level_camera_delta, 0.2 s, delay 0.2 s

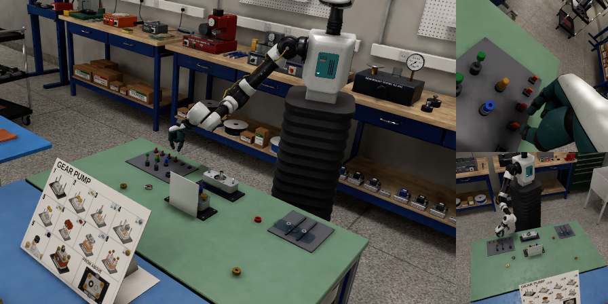R -156 829 1760, 0 100 -1, -80 0 61, 7, tips 15 32 124, 15 62 125, 7 44 74, -10 40 66, -22 39 60. Base. Camera 905, 4 43 90, 100 -9 0

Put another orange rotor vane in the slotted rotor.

R499524501500501500501t499499501i499500500m500500500r500500500l500500500 B500500500
